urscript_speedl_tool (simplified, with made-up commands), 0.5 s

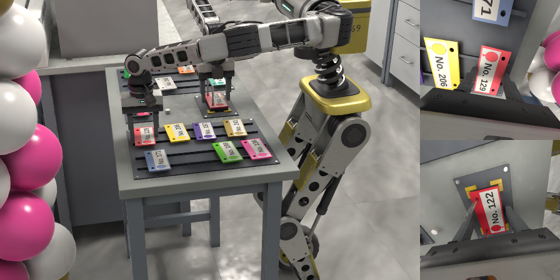R 7 738 1732, 0 100 0, 98 0 19, 67. L -195 744 1498, 0 100 0, -99 0 -16, 55. Base. Camera 765, -1 46 89, 100 1 0

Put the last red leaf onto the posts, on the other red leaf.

right: speedl(in_tool([0.006, 0.000, -0.099, 0.00, 0.00, 0.00]), a=5)
right: rq_move(99)
left: speedl(in_tool([-0.040, -0.054, -0.066, 0.00, 0.00, 0.00]), a=5)
left: rq_move(141)
set_base([0.000, 0.000, 0.000])
